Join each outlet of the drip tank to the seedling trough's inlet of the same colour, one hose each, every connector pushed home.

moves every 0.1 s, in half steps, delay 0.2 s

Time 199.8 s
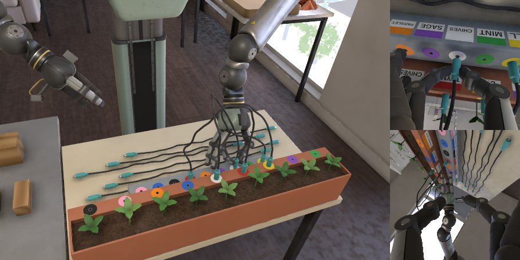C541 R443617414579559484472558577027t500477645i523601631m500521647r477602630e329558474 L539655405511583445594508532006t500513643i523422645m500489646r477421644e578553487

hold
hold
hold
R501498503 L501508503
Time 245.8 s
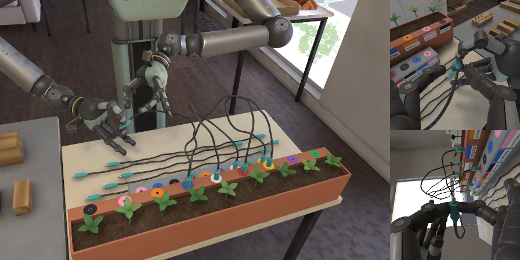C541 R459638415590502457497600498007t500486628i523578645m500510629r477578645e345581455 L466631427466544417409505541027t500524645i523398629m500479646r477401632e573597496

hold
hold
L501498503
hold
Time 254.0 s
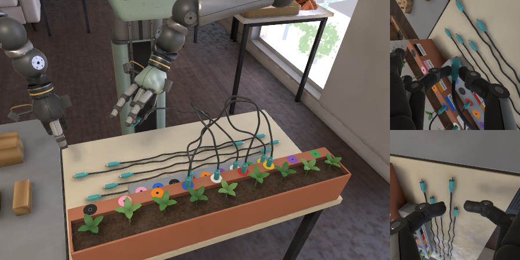C541 R416653409520596479456528585024t500478629i523603629m500520631r477602629e337563459 L469632416467581450540559570006t500513644i523421645m500489645r477423645e562558476

R495512502524512521500 L504522506498526457500
R497508503516508514500 L504520506498528457500e426470476
R499504504508504507500 L504522506498526457500e423474479
R501500504 L504522506498526457500e421480483
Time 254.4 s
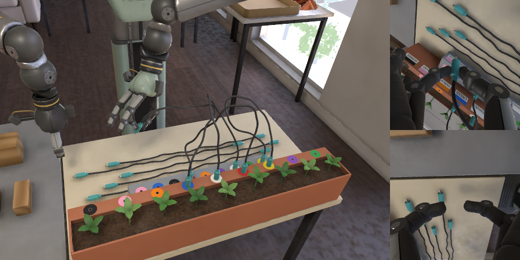C541 R413656409501600498464502593024t500478629i523603629m500520631r477602629e352564443 L470638416487588455573539556006t500513644i523421645m500489645r477423645e546549469

L504524506498528457500e418484486
L506520500498526459500e425490491
L512516485497522465500
L519512464499516474500
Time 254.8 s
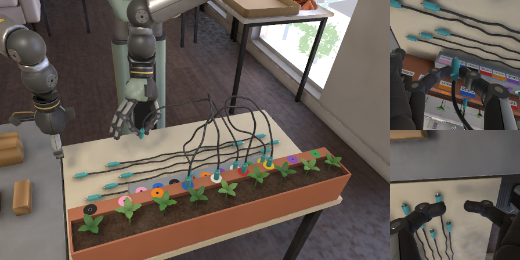C541 R413657409500600500464500593024t500478629i523603629m500520631r477602629e353564442 L472643416507589455591513539006t500513644i523421645m500489645r477423645e529545466

L528508440499508485500
L534504421
L537504413
L534508415500502500500e492516499
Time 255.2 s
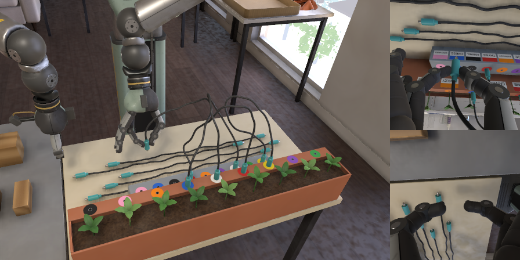C541 R413657409500600500464500593024t500478629i523603629m500520631r477602629e353564442 L476645406515588454595501532006t500513644i523421645m500489646r477423645e524546465

L528516425e482528496
L524518438e489542496
L517518457e492538499
L512512477e490524499
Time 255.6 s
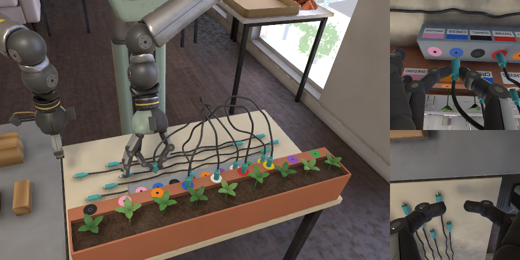C541 R413657409500600500464500593024t500478629i523603629m500520631r477602629e353564442 L484649387515588455595500531006t500513644i523421645m500489646r477423645e522552464

L508504490e492512499
Re506494496 Le496510501
hold
hold
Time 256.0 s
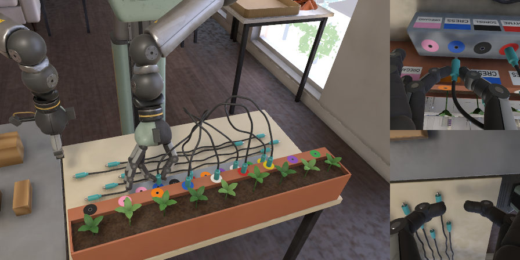C541 R413657409500600500464500593024t500478629i523603629m500520631r477602629e353564442 L486651383515588454595500531006t500513644i523421645m500489646r477423645e522555464

hold
hold
hold
hold
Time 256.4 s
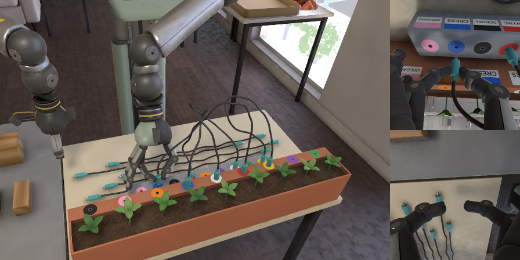C541 R413657409500600500464500593024t500478629i523603629m500520631r477602629e353563442 L486651383515588454595500531006t500513644i523421645m500489646r477423645e522556464

hold
hold
hold
L501500504497500501500
L500504506495500502500
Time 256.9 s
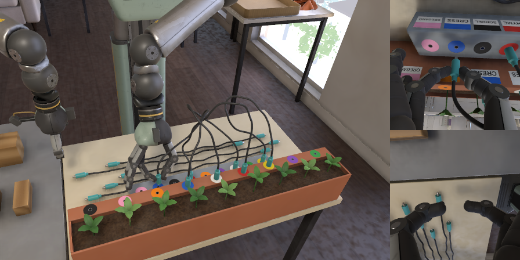C541 R413657409500600500464500593024t500478629i523603629m500520631r477602629e353563442 L486651383515588454595500531006t500513644i523421645m500489646r477423645e522555464

L501508509492500504500
L501510509490500503500
L502510507492500504500
L501508509494500504500
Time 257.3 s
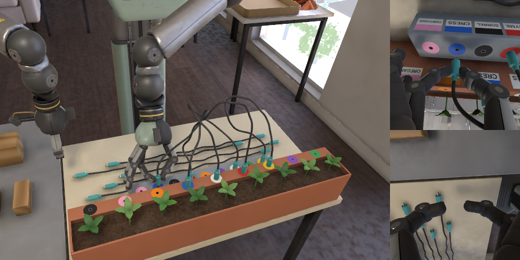C541 R413657409500600500464500593024t500478629i523603629m500520631r477602629e353563442 L486652384513586450595503531006t500513644i523421645m500489645r477423645e524556464

L500508506495500502500
L501508504
L501508504
L501506503
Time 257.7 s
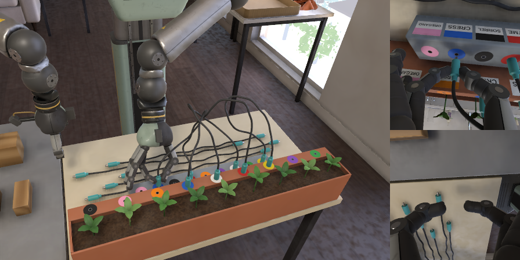C541 R413657409500600500464500593024t500478629i523603629m500520631r477602629e353563442 L486655384512584447595506531006t500513644i523421645m500489646r477423645e527557465

L501506503
L501508503
L502508501
hold
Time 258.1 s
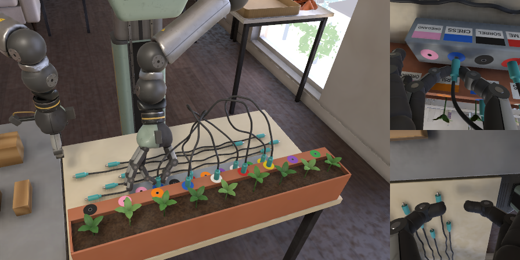C541 R413657409500600500464500593024t500478629i523603629m500520631r477602629e353563442 L485656385512584446595506531006t500513643i523421645m500489645r477423645e527559465

hold
hold
L501508503
L501512503
L503516503
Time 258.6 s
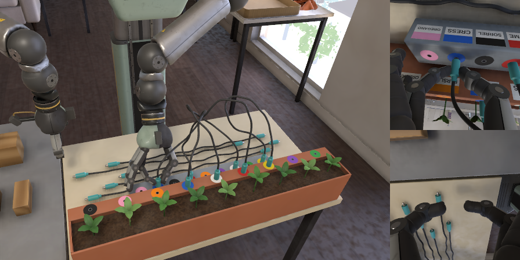C541 R413657409500600500464500593024t500478629i523603629m500520631r477602629e353563442 L485656385512584447595506531006t500513643i523421645m500489645r477423645e527559465

L503516503
L503516503
L502514501
L501516503
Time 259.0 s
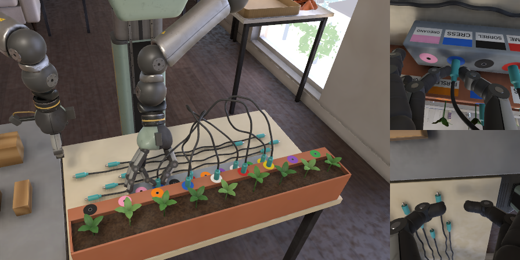C541 R413657409500600500464500593024t500478629i523603629m500520631r477602629e353563442 L485658385512584446595506531006t500513643i523421645m500489645r477423645e527560465

L502518505
hold
hold
L501506503t500481491i500501500m500531483
L501508503t500494498i500501500m500510497
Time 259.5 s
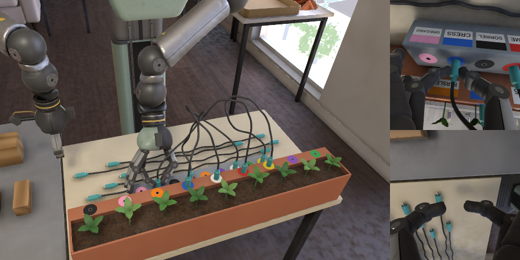C541 R413656409500600499464500593024t500478629i523603629m500520631r477602629e353563442 L486658385512583446595507531006t500513643i523421645m500488645r477423645e527560465

L501504503t500501500i500499500m500500501
L502498505i500499500m500499500
L503496503
L501492503t500500499m500500499
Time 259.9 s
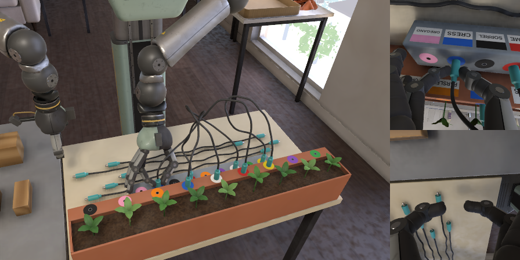C541 R413657409500600500464500593024t500478629i523603629m500520631r477602629e353563442 L485658385512584446595506531009t500514643i523422645m500487646r477423645e527560465

L500486506t500503500m500498499
L500482511
L498474518
L497466527t500501500i500497499m500499500r500497499
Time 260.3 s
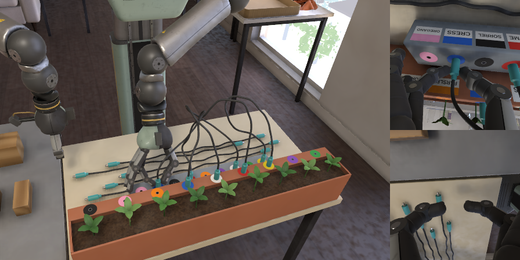C541 R413657409500600500464500593024t500478629i523603629m500520631r477602629e353563442 L485657385512584447595506531012t500515643i523421645m500485646r477423645e527559465

L493460538t500501501i500487493m500498501r500487493
L488456551t500502501i500486492m500497501r500484490
L481458565t500503501i500489493r500483489e504466501
L477466577i500492494r500487491
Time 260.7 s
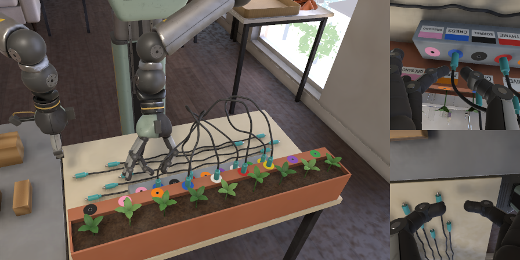C541 R413657409500600500464500593024t500478629i523603629m500520631r477602629e353563442 L484650390512584447595506531016t500517643i523417643m500484646r477419644e531555465

L475474582i500492494
L473478582i500492493r500494495
L479484565i500493494
L487488544
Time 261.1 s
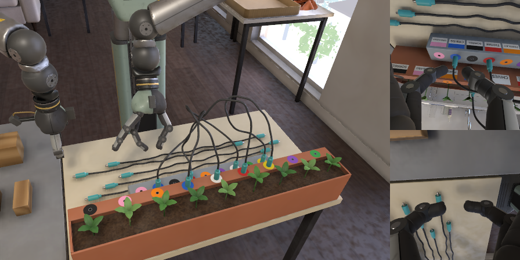C541 R413657409500600500464500593024t500478629i523603629m500520631r477602629e353563442 L479642406511584446595507530020t500520644i523404635m500481646r477402633e532548466

L495494521i500497498r500498499
L499498508i500496496
Li500497497
Li500498498
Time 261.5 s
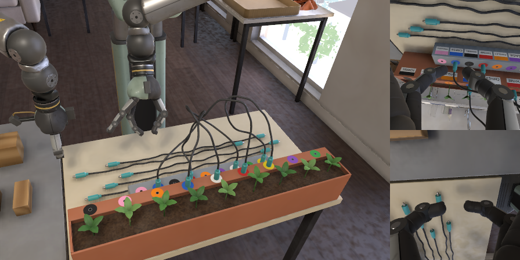C541 R413657409500600500464500593024t500478629i523603629m500520631r477602629e353563442 L475640415511584447595507531021t500520644i523400632m500481646r477398629e531547466

L501498504
L495492513e489488500
L491486525e482470502
L486478540e475460504
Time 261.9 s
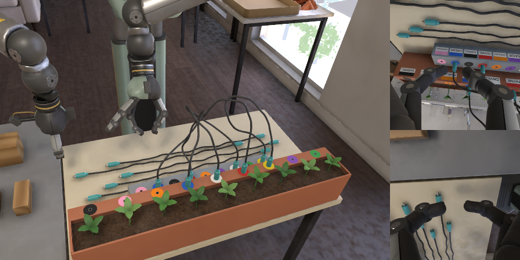C541 R413657409500600500464500593024t500478629i523603629m500520631r477602629e353563442 L475640416512584447595506531021t500520644i523397629m500481646r477397629e531547466

L485472550e470454506
L486476546e468454508
L491484533e475470506
L496490518e489488502
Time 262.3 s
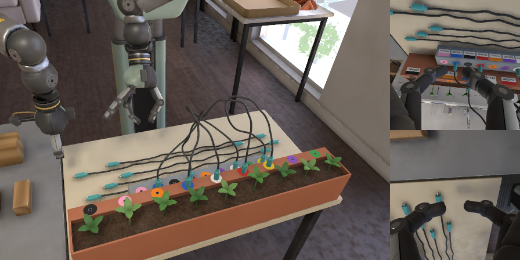C541 R413657409500600500464500593024t500478629i523603629m500520631r477602629e353563442 L472635424512584446595506531021t500520644i523397629m500481646r477397629e526538467

hold
hold
hold
L501498504t500501501
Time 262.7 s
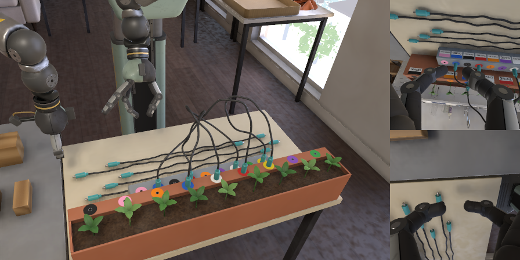C541 R413657409500600500464500593024t500478629i523603629m500520631r477602629e353563442 L471634427512584447595506531021t500520644i523397629m500481646r477397629e523534467

Lt500509504m500492503
Lt500526506m500474505
Lt500541504m500456503
Lt500546498m500453497
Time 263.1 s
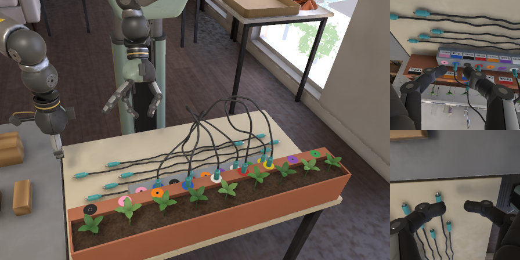C541 R413657409500600500464500593024t500478629i523603629m500520631r477602629e353563442 L471634427512584447595506531028t500524646i523397629m500478648r477397629e523534467

hold
hold
Lt500511496
hold
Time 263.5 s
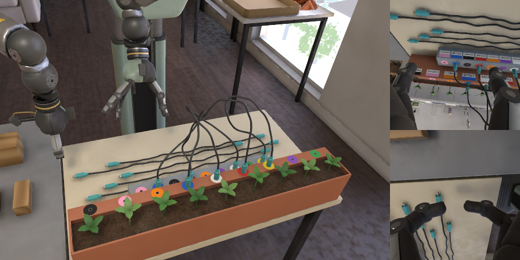C541 R413657409500600500464500593024t500478629i523603629m500520631r477602629e353563442 L471634427512584447595506531120t500568648i523397629m500430648r477397629e523534467

hold
Rt500494506m500506506 Lm500499500
Rt500480515m500523515
Rt500459517m500542516
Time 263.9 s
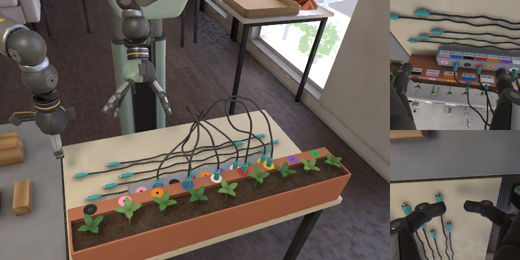C541 R413657409500600500464500593026t500478630i523603629m500521632r477602629e353563442 L471634427512584447595506531126t500574645i523397629m500427646r477397629e523534467

Rt500457512m500546510
Rt500463503m500533502
Rm500517498
Rt500489498
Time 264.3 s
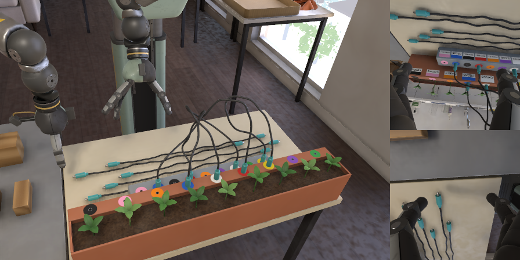C541 R413657409500600500464500593106t500440648i523603629m500564648r477602629e353563442 L471634427512584447595506531126t500575645i523397629m500426647r477397629e523534467

hold
R503496503t500500499m500499500 L503498503t500498500m500502500
R509490505498496495500t500505500m500495500 L511498506501504498500t500494500m500505500
R516482508496490488500t500508499m500491500 L521498512503508497500t500491500m500508500
R527470514490482480500t500510500m500490500 L538498520503516497500t500489500m500510500
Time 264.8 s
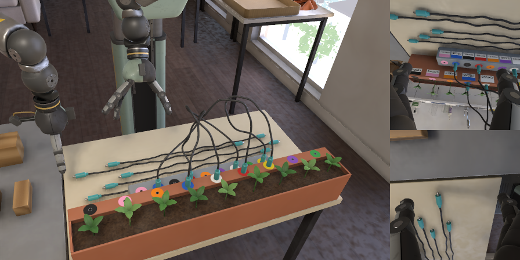C541 R413657409500600500464500593126t500425646i523603629m500574647r477602629e353563442 L471634427512584447595506531126t500575645i523397629m500426647r477397629e523534467

R538460520485474471500t500510499m500489499 L554498527506522496500t500490500m500511500
R545454522485470465500t500509500m500489500 L567498532509528493500t500491500m500511500
R548450521485470463500t500507500m500489500 L577498535510532491500t500493500m500511500
R548450521484468462500t500506500m500489500 L580498537512534491500t500494500m500511500e604486537
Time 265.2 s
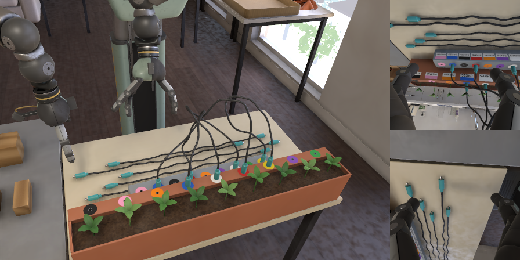C541 R420650412518598493451515586105t500437645i523603629m500560647r477602629e344561451 L480634431507586449598502517105t500563645i523397629m500439647r477397629e538532470

R548452521482468462500t500506500m500489500 L578498536511532493500t500494500m500511500e603486545
R548454521484468461500t500507499m500488500 L578498536511532493500t500494499m500511496e598490552
R548452519484468461500t500508499m500488500 L578498536512534491500t500493500m500511492
R548452519484468461500t500508499m500488500 L578498536512534491500t500492500m500511488
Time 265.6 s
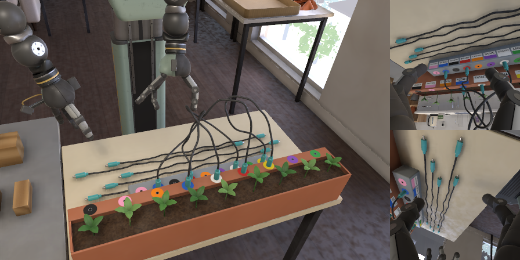C541 R430640415543590489441537572088t500443646i523603629m500549647r477602629e337560460 L495634438501589454600496495088t500556645i523397629m500451647r477397629e555529477

R550452520484468461500t500509500m500488500 L577500535509532493500t500491498m500511487
R548454519484468462500t500509500m500488500 L577500535509532493500t500491495m500510491
R548454519484468462500t500509500m500488500 L578498536512534491500t500491492m500510495e570498573
R548456519484470462500t500509500m500493500 L578500536512534491500t500491489m500510498e558500571
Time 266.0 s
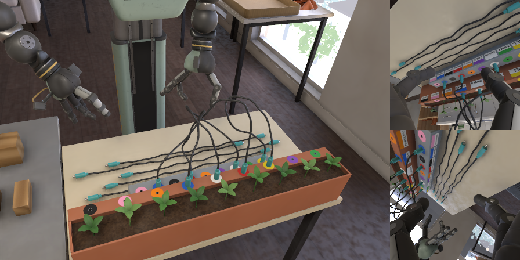C541 R443628420572569494441565548063t500452645i523603629m500533647r477602629e332559468 L513634447495592462594491467062t500547645i523397629m500468633r477397629e579530495

R543460515487472466500t500510500m500495500 L575504533510534491500t500490487m500505499e554504570
R534470512488478473500t500511500m500496500 L573512532512534491500t500490491m500505500e548518563
R522480510493486483500t500512500 L567522528512534491500t500491494m500503500e542536551
R511490506497494490500t500512500 L565532525512536489500t500493498m500503500e534540537
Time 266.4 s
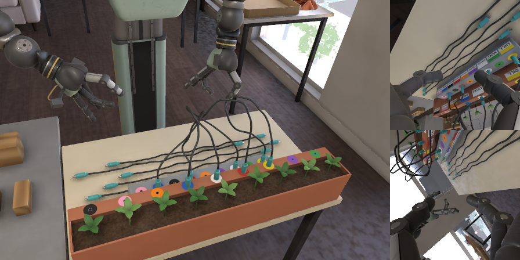C541 R452620423586550504451582529046t500461645i523603629m500525647r477602629e332560468 L528634454493595470583489446042t500536634i523397629m500477630r477397629e589530508

Rt500503499i500499501m500494498r500500501 L562536524512538491500t500494500e525538530
R499498502500500500500t500511497i500496503m500481493r500498502 L560540523512538491500t500494501e521538524
Rt500502500i500499500m500501500r500500501 L560542523510538489500t500497500i500501501m500502499e514534515
Rt500504501 L560542523510538489500t500495498i500504504m500508496r500503502e511534512
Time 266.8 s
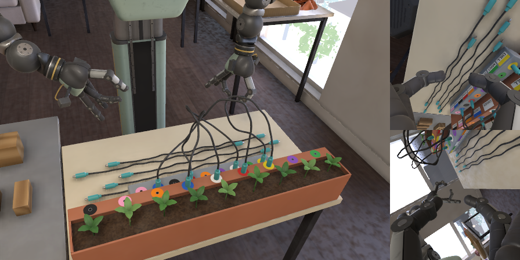C541 R454617424590543507456587524031t500472645i523603629m500521646r477603629e333560467 L542641460492598481565490425030t500527628i523397629m500479630r477397629e597537517

Rt500501501r500501499 L556542522512538491500t500499500i500500501m500500501r500500499e509532510
Ri500501499 L556542522512536491500t500499500m500502500r500500499e505530504
Ri500500501 L555542517510534491500t500499501m500496502r500498498e504534501
L549542507509530493500i500499499r500499500e502530494
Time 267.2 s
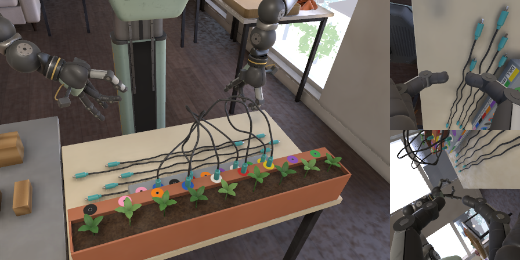C541 R454617424590544508456587524026t500476645i523601629m500520646r477602629e333561467 L555650465495600491540494409021t500523628i523399631m500484628r477400631e600545521

Ri500501500 L542542496506522494500r500499500
L533544480504514495500
L522546467i500498498
L517542464501502498500
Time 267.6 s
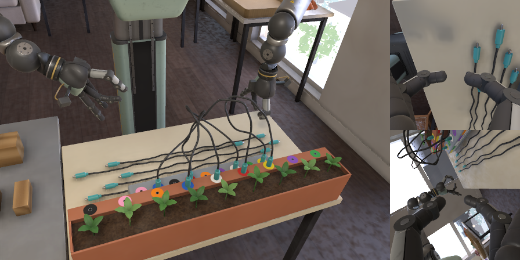C541 R455617424590544508456587524027t500476645i523603629m500522646r477602629e333560467 L567661466500600500518500402024t500522629i523399631m500480630r477397629e600552519

L514534467
L509524475
L505516487
L502506494
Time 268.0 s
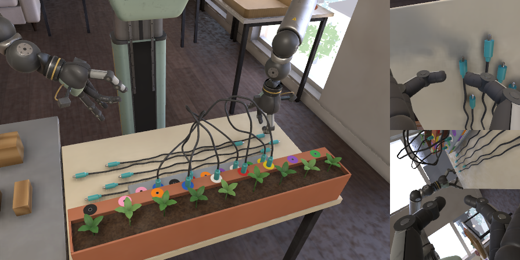C541 R454617424590544508456587524027t500476645i523602630m500522646r477602629e333560467 L570669459501600501516501401024t500522629i523399631m500480630r477398630e597555513

hold
hold
L501500503
L500504500498502499500
L497508501500504500500
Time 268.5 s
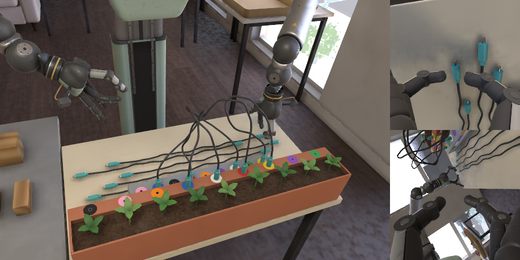C541 R454617424590544508456587524027t500476645i523602630m500522646r477602629e333560467 L571672457501600500516500401024t500522629i523399631m500480630r477398630e596557511

Re503502497 L497510501500504500500e498516499
L497510501500504500500e501518504
L499510502e499516497
Re501500496 L499508502
